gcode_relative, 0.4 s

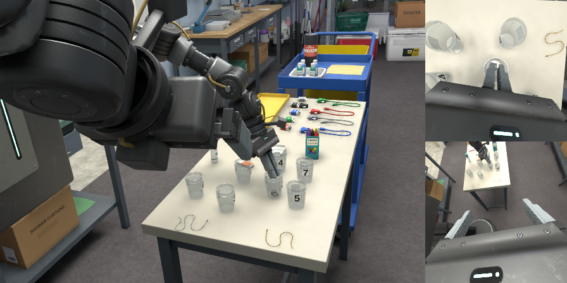R 456 34 474, -6 74 -67, 99 11 3, 110. L 362 680 73, 41 -10 -91, -25 -97 0, 7. Camera 645 -305 655, -39 82 -42, 92 39 -8

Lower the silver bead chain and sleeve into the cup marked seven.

T2 G91 G1 X-23.6 Y-28.0 Z41.2 A1.1 B1.7 C-10.7 S14.4
